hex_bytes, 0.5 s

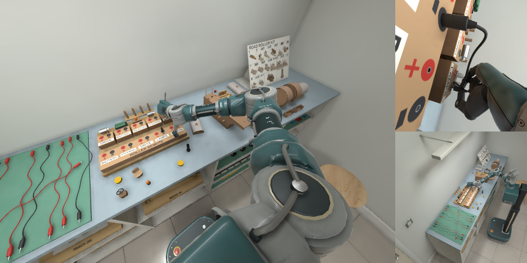R -168 521 579, 10 54 84, -99 -3 13, 0, tips 17 38 105, 19 59 108, 7 45 64, -10 43 56, -22 41 51. Base. Head -36 52. Camera 1397, 0 79 62, 100 0 0

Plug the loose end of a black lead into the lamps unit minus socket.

8417D8828800800800FFF8048287D98037DB7DA8008007F4800800800800800800800800800800800
